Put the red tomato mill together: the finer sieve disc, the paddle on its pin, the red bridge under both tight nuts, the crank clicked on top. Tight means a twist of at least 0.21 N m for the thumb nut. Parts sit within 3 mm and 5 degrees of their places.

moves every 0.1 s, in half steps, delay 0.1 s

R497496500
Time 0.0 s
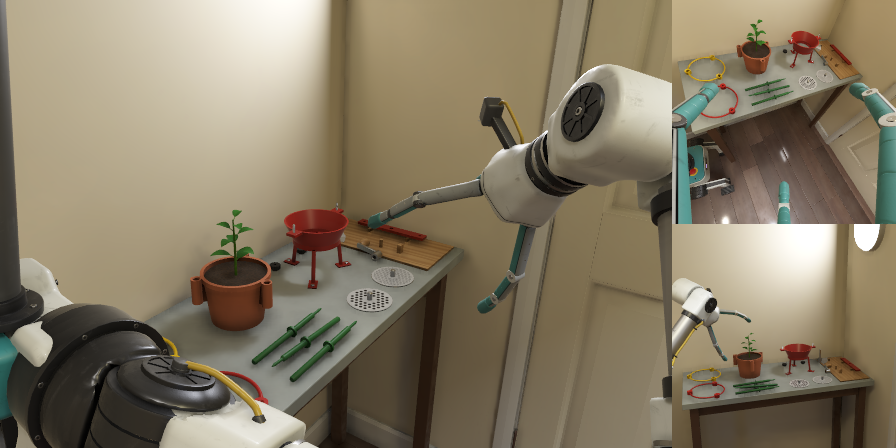C523 R538573415471564571596523518175t500404700i583548700m417548700e556595308

R496492499
R496484499e497494497
R494472497e497486500
R493458499501500499500e496474502
R493444499e498464509
R494438500e498458511
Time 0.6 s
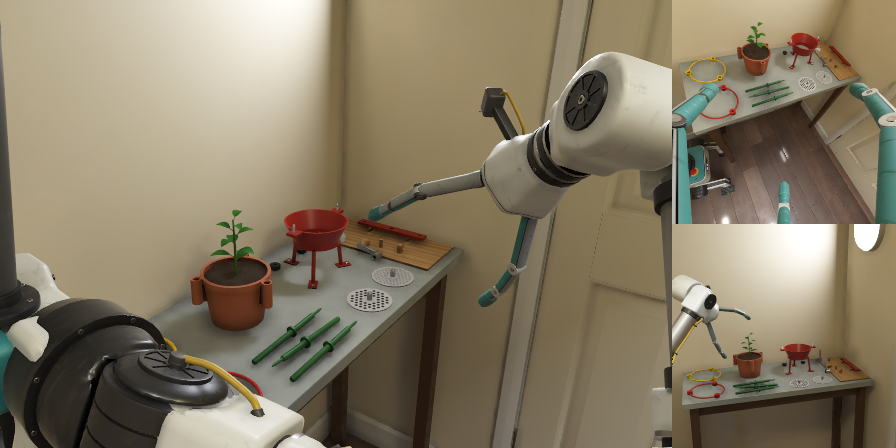C523 R538570414471564571596523518175t500404700i583548700m417548700e556593309

R497438500e496456507
R497442500e495454503
R497444500e493454499
R496442502e493450496
R496440502e493450499
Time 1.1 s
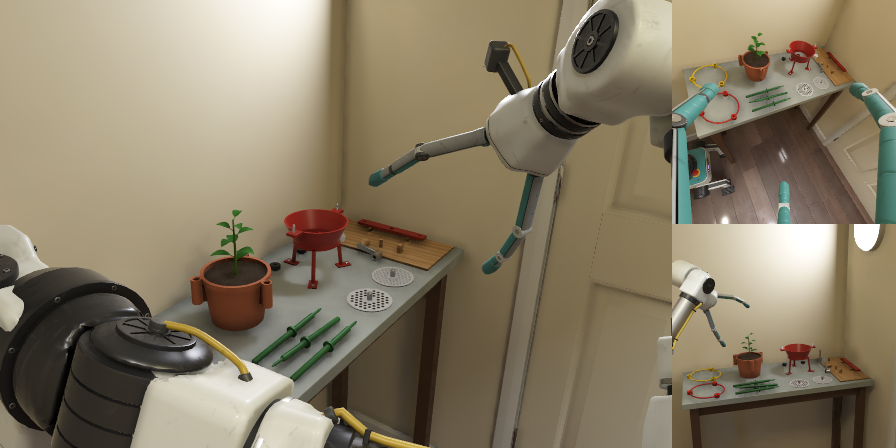C523 R538558414472564571596522518175t500404700i583548700m417548700e556584311

R496440502e493446496
R497438500e493446496
R497438500e493444493
R497438500e494444495
R497442503e496446496
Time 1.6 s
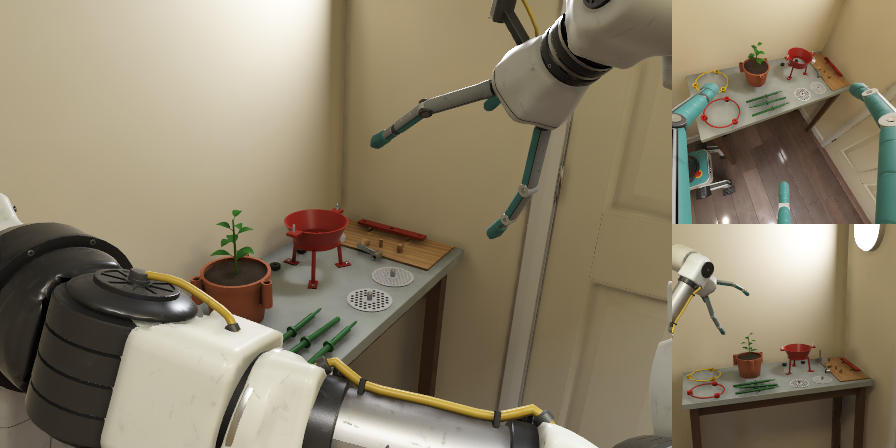C523 R538547414472564571596522518175t500404700i583548700m417548700e555573312

R497448503e496454496
R499450501e494456495
R497446500e494452492
R497440500e495446493
R494444500e495448493
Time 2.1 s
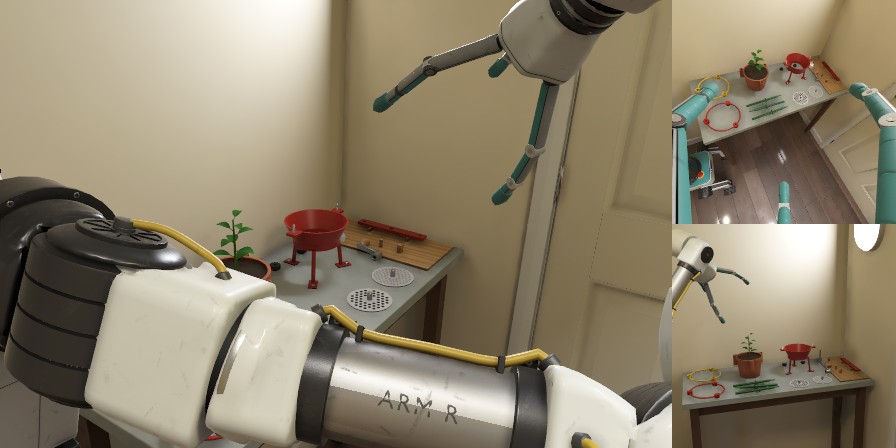C523 R538537414472564571596522518175t500404700i583548700m417548700e554563313

R496444502e496448496
R496444502e496446496
R496442502e495446493
R496446502e495446488
R496456502500500500500e495456488
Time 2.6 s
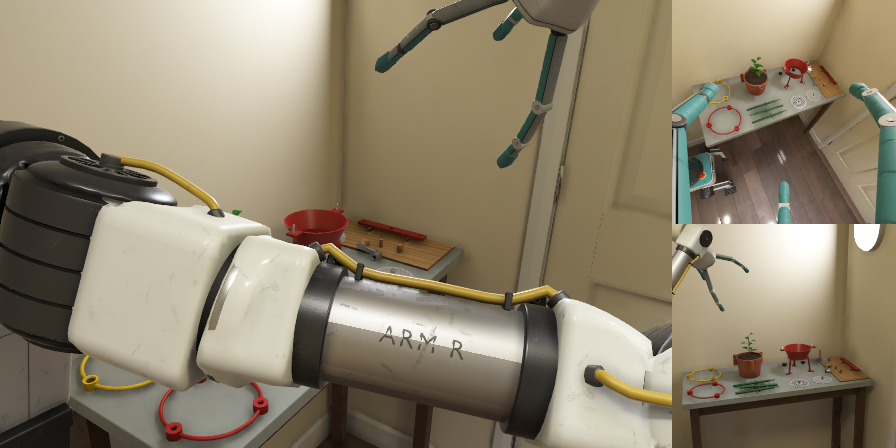C523 R538526415472564571596522518175t500404700i583548700m417548700e554552313

R497470500e495472488
hold
hold
hold
hold
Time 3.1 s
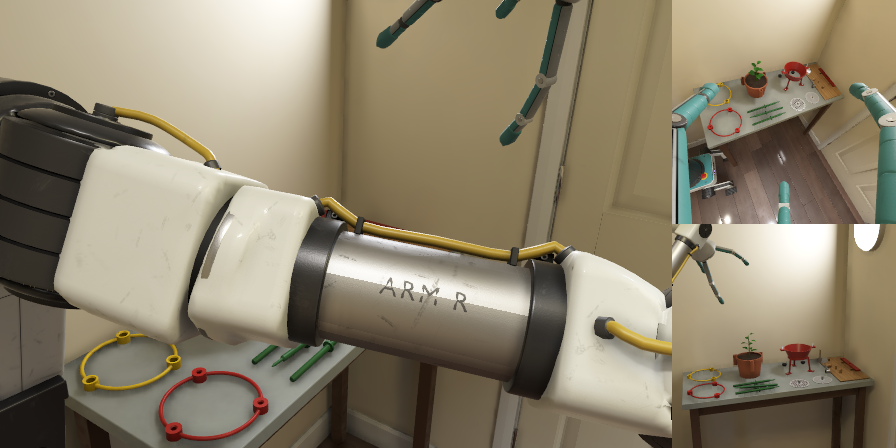C523 R538521415471564571596523518175t500404700i583548700m417548700e554546313

hold
R494494500499500501500
R493494502499502504500
R489492503499502507500
R483492504501504511500
R476488506500506518500e496502486
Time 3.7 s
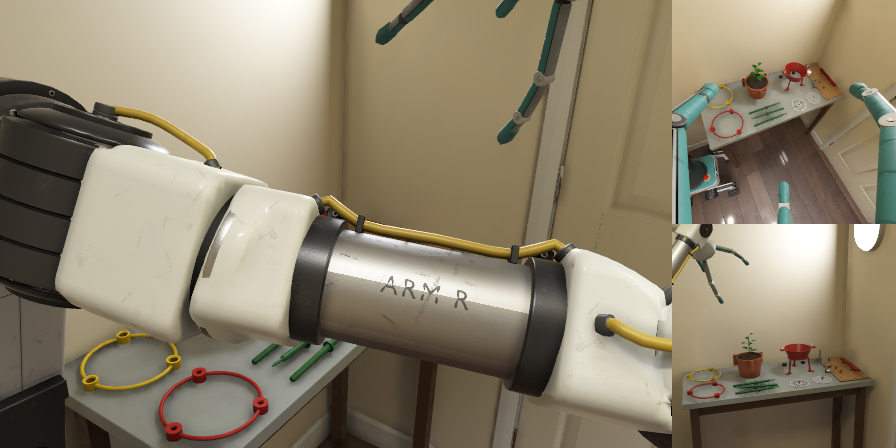C523 R537520415470564571595525517175t500404700i583548700m417548700e554546313

R472486507500508524500e495502479
R467482510499510531500e495502479
R462480512498510538500e495504479
R457478512497512545500
R454474512494514551500
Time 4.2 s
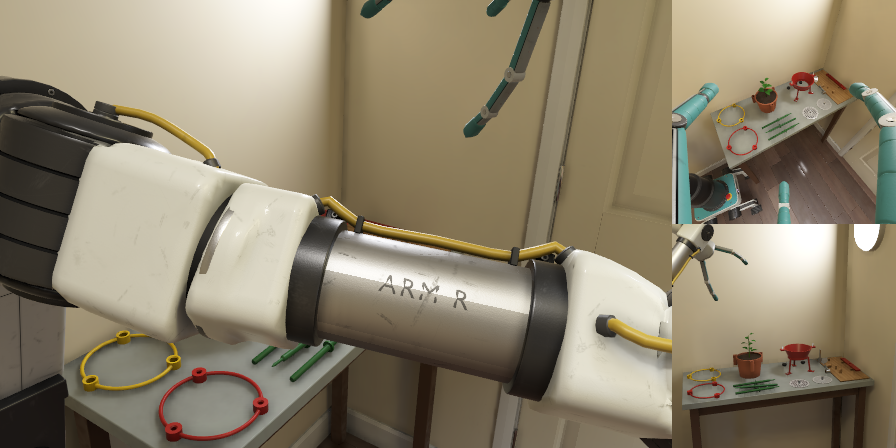C523 R532517417463558573590543512175t500404700i583548700m417548700e553546312

R450468511492514560500e495504482
R448464513489516566500e493504478
R448458513487516574500e491504471
R450454511483518582500e492504474
R451450513478516588500e491504471
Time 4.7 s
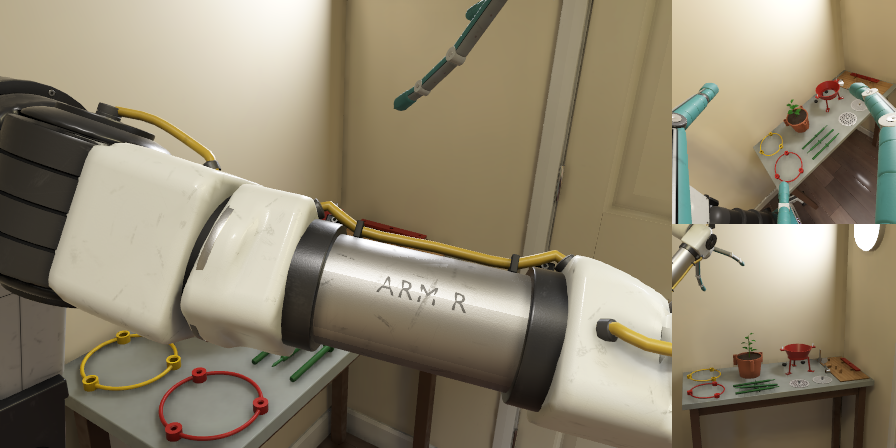C523 R522510419449544574565576500175t500404700i583548700m417548700e553546309

R457444512474516595500
R463440515469516601500
R471436514465516608500
R480434517459514614500e490504472
R491434519454512620500e488502465
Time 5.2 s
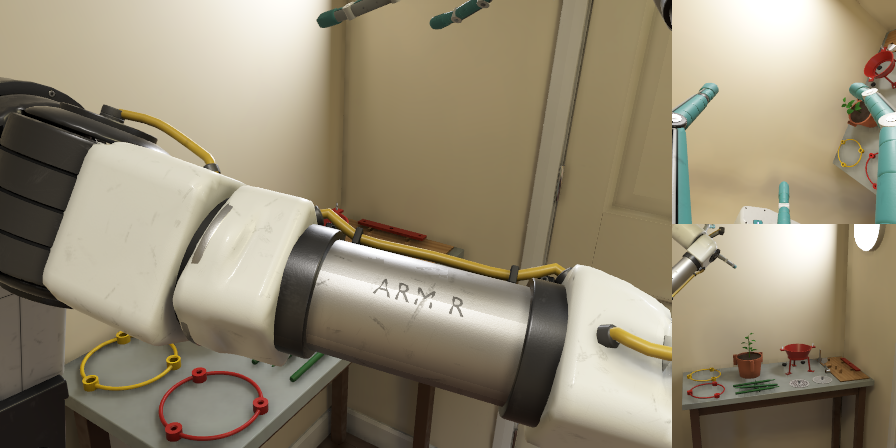C523 R514498422437519575504598478175t500404700i583548700m417548700e552547306

R505434521450510624500e488500465
R520438526446508632500e488500468
R537444531441504638500e487502464
R551454535438502644500e487502467
R566466540437500648500
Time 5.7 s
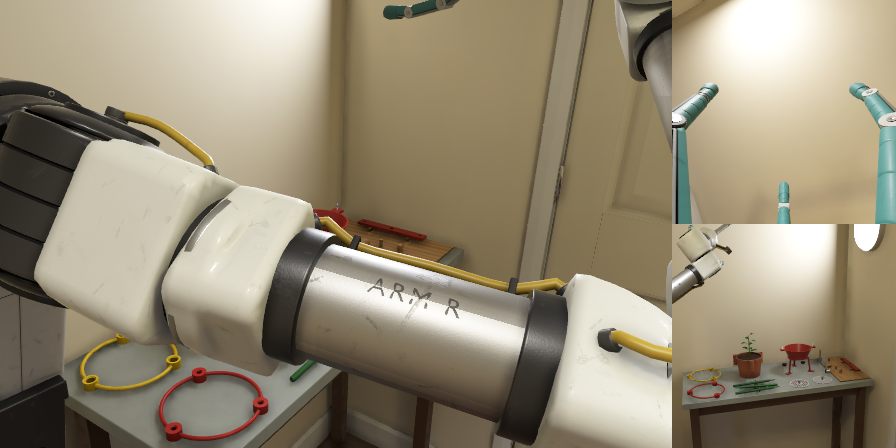C523 R517484427438489577431553452175t500404700i583548700m417548700e550547301

R580482545436498652500
R593500549436498655500
R606522552435496659500
R613544553435496662500
R618568555438496665500
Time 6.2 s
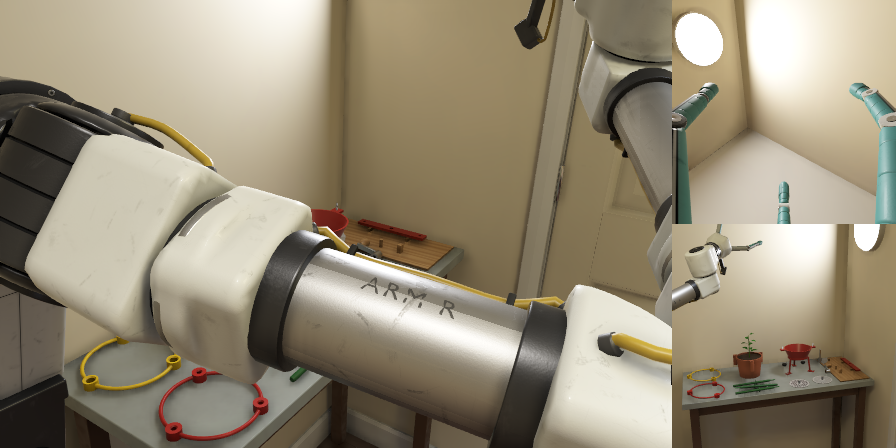C523 R536482436460469586430449450175t500404700i583548700m417548700e548546296

R620594552441500667500
R620618549444504670500
R612632546447512667500
R590620543453520646500
R559600542457526617500
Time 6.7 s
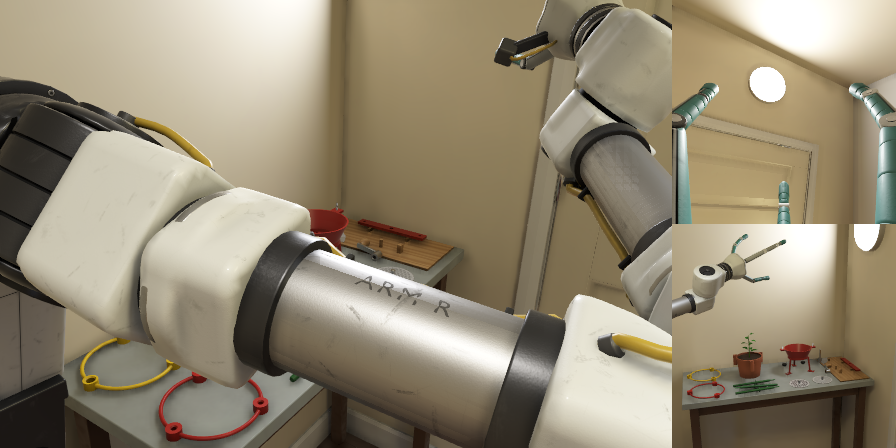C523 R563502446494478597525405480175t500404700i583548700m417548700e546545292

R528584538458528589500
R503578532458526570500
R491572525458524553500
R484560518457522539500
R479550514455520529500
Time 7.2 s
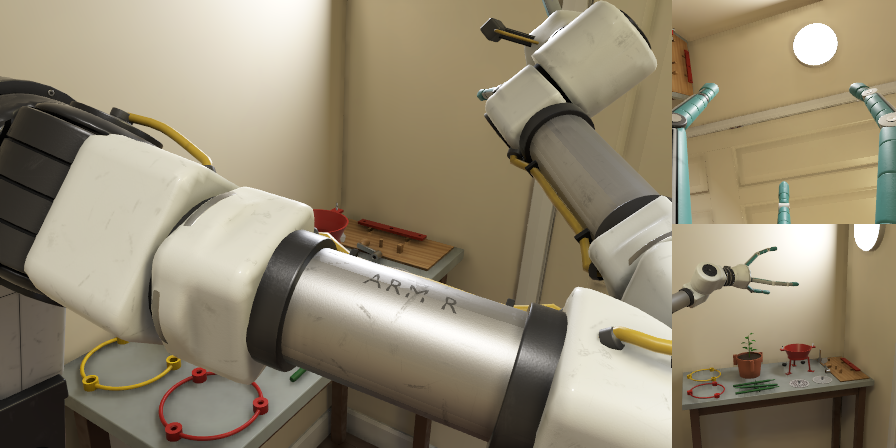C523 R570521453516508598571430494175t500404700i583548700m417548700e548547296

R472544507456518522500
R469542499456518519500
R472552486456520519500
R487570467453524525500
R503592446452534532500
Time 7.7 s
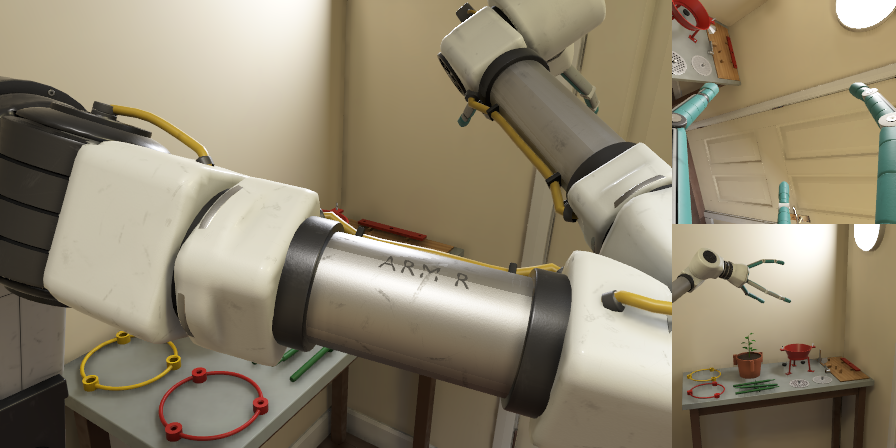C523 R566533453524538589581442503175t500404700i583548700m417548700e552545306

R517606427451542537500
R521608414452546538500
R521598408455548535500
R516586407459548531500e498486487
R512574409463546526500e498486487
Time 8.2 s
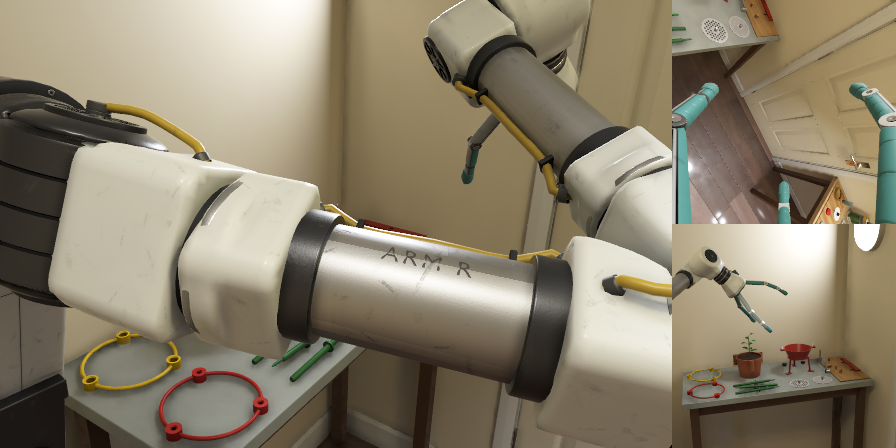C523 R570557435533572562593465491175t500404700i583548700m417548700e552543308

R509564412466542523500e496486486
R506552419470538519500e497490489
R503542428474532514500e497488489
R502532438477528511500e498492493
R501524448479522508500
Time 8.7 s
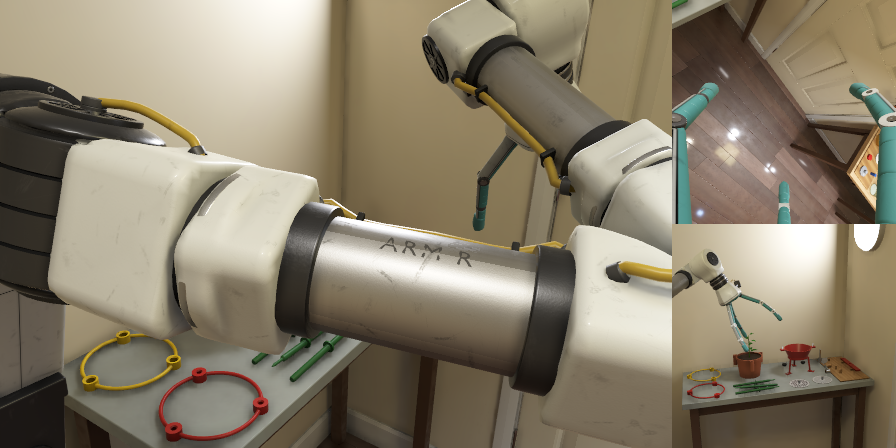C523 R572568419535585539593473475175t500404700i583548700m417548700e552541306

R501516457485518505500
R497512470489514503500
R496506480
hold
hold
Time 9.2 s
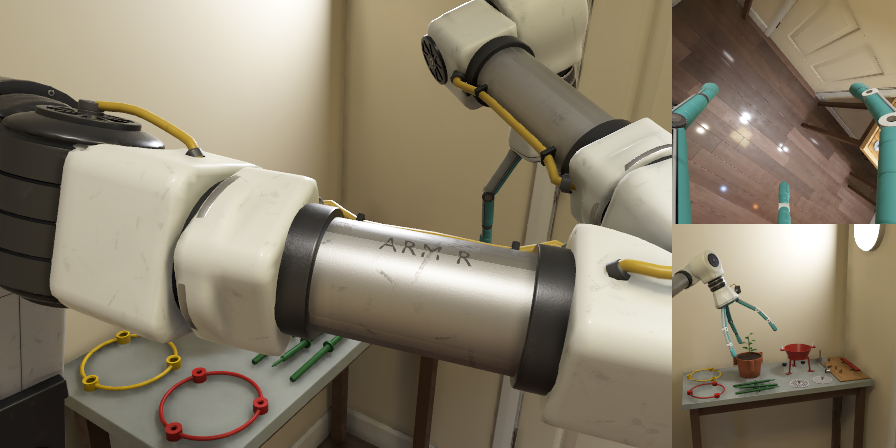C523 R573572411536589528591474467175t500404700i583548700m417548700e552541306

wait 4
R494494500
R493494502
hold
R494496500
hold
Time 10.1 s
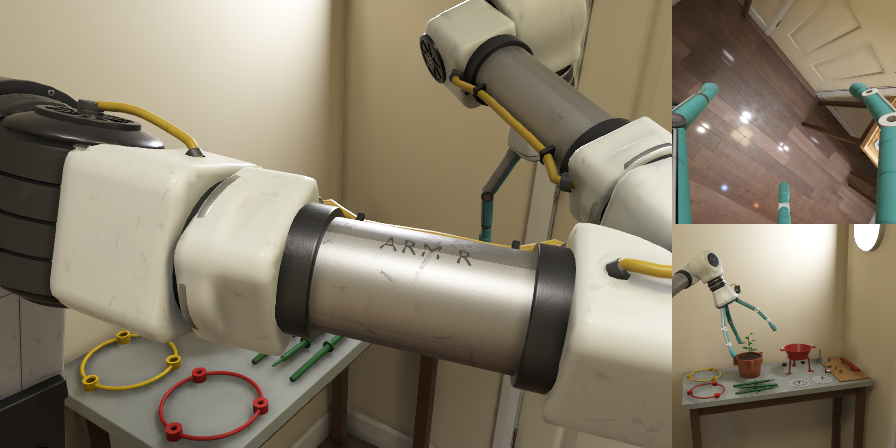C523 R572572411536589528591474467175t500404700i583548700m417548700e552541306

hold
B500499502
B501496507
B501491515
B502486524
B503481532
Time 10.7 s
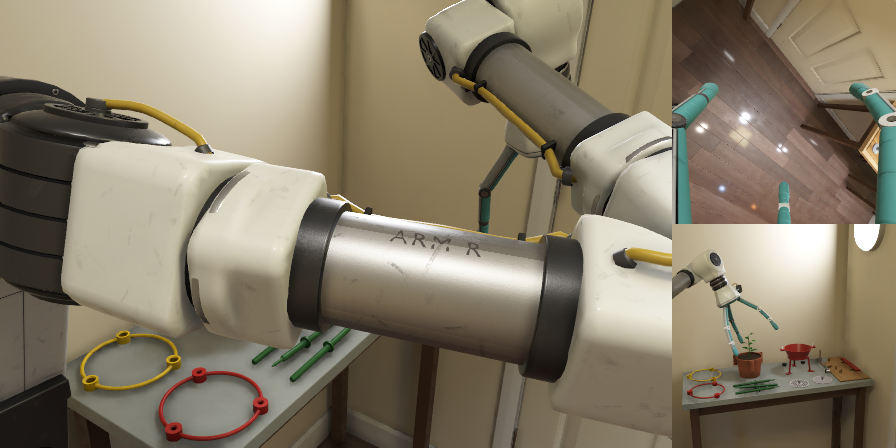C523 R572571414535589529592474469175t500404700i583548700m417548700e555541308

B504477540
B504473547
B505469554
B506466561
B507463567
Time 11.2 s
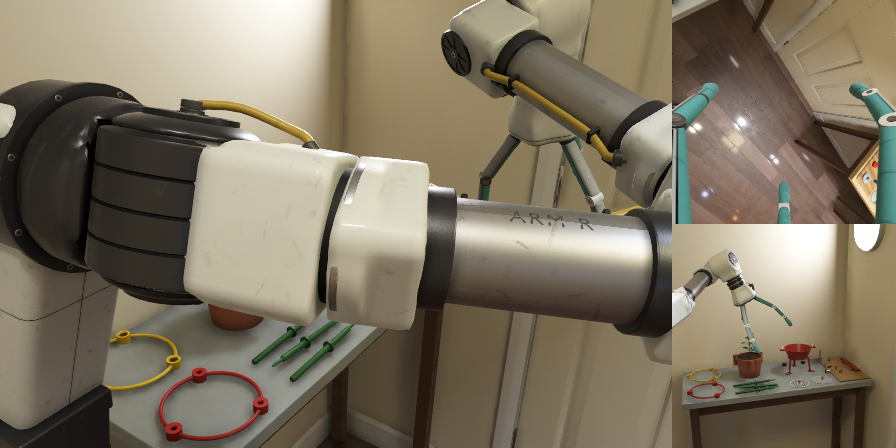C523 R575571432530589534595474485175t500404700i583548700m417548700e573541322

B508460571
B509457575
B509455580
B509454583
B510453585
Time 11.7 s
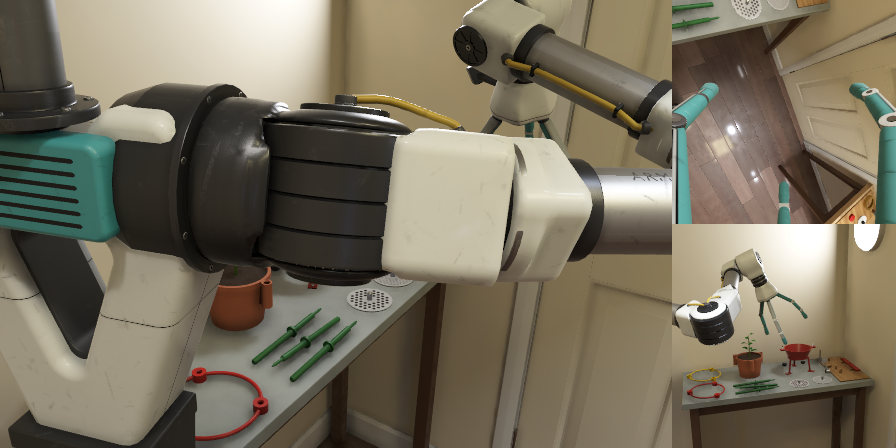C523 R571572462519589541596474511175t500404700i583548700m417548700e598541355

B510452585
B510451586
B510452586
B510453585
B509454582
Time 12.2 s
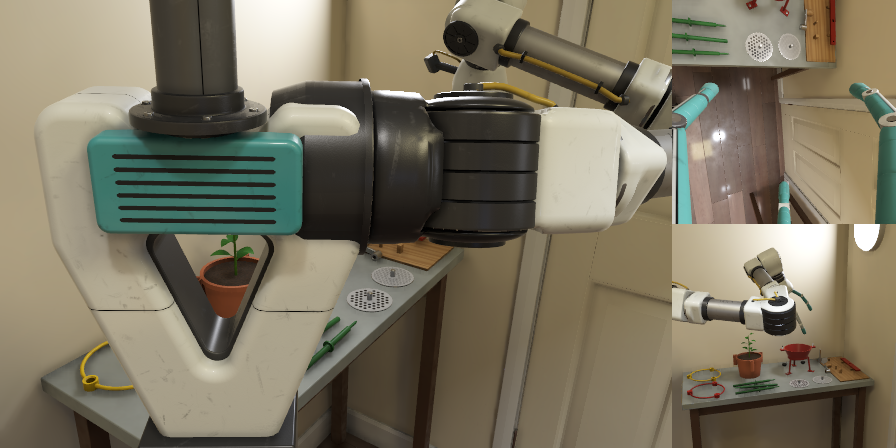C523 R557572494506589545588474540175t500404700i583548700m417548700e615541401

B509455579
B509457576
B508460572
B507463566
B506466560
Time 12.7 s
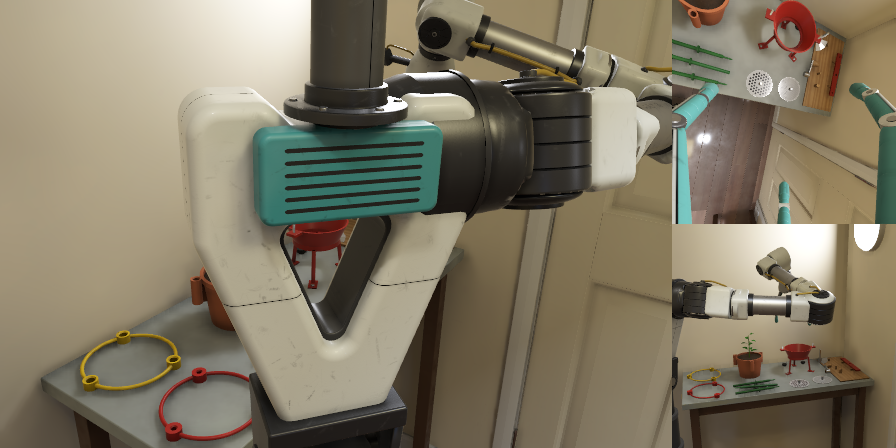C523 R536572517493589545573474563175t500404700i583548700m417548700e618541445

B505469554
B504473548
B504478540
B503482532
B502487524
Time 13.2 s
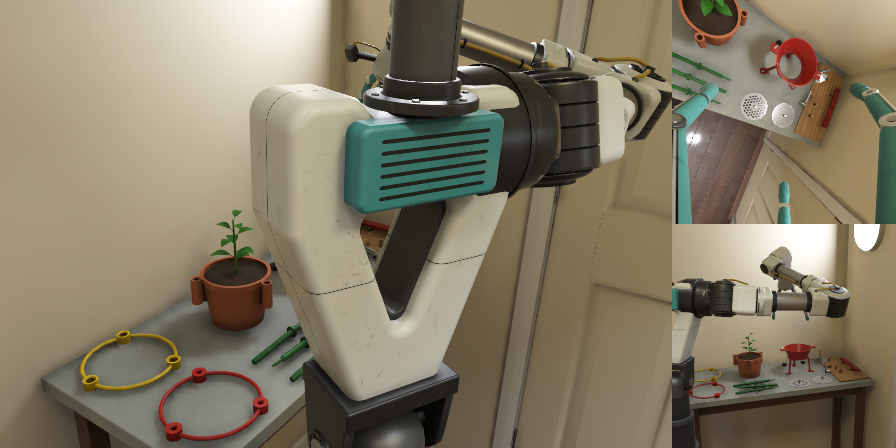C523 R521572529486589543561474575175t500404700i583548700m417548700e612541474

B501491516
B501496508
B500495504
B499489508
B498479516
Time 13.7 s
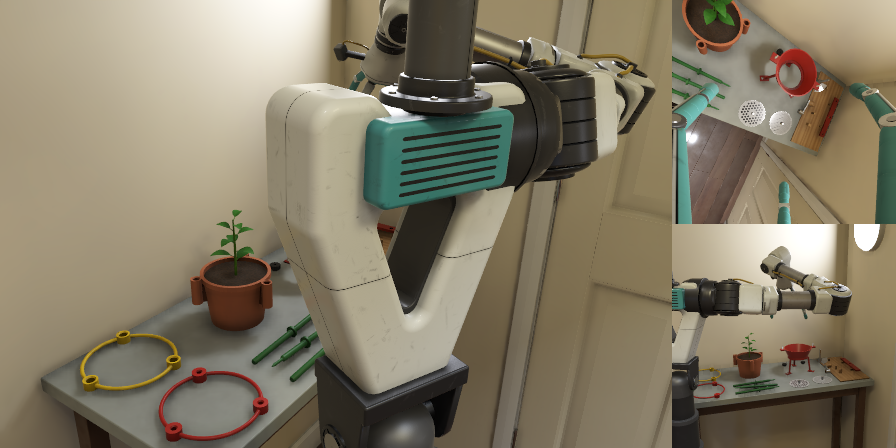C523 R516571531484589542557474578175t500404700i583548700m417548700e610541482

B497469523
B497459530
B497452536
B497447541
B497443544
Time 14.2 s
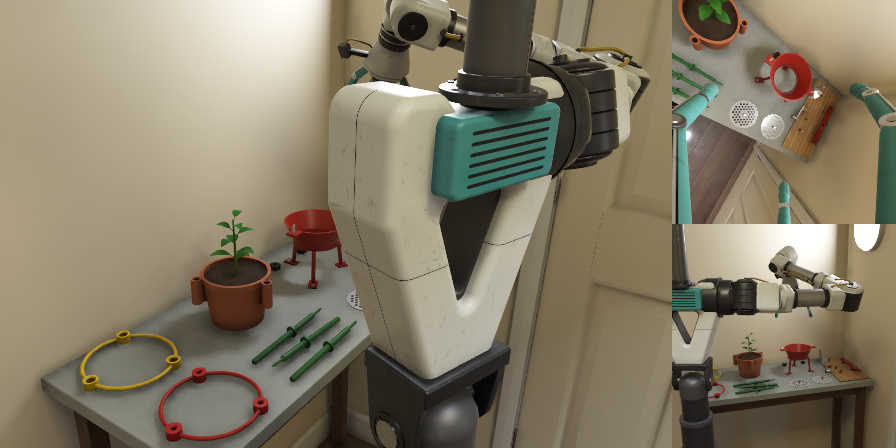C523 R516571540480589540549474583175t500404700i583548700m417548700e616540498

B497440546
B497438548
B497438548
B498439547
B498442544
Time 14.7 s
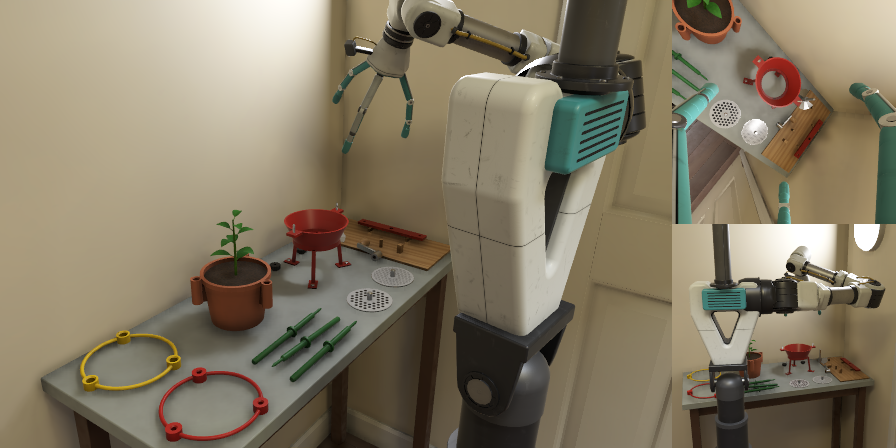C523 R515572557472589536533474591175t500404700i583548700m417548700e619541536

B497447541
B497453536
B498461531
B498469524
B498478517
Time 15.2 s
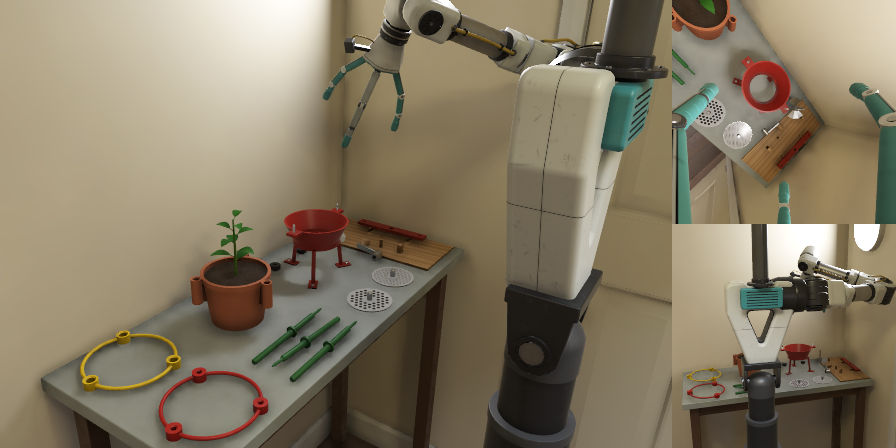C523 R512572567468589532522474594175t500404700i583548700m417548700e617541557

R498494490501500499500 B499487510
hold
hold
hold
hold
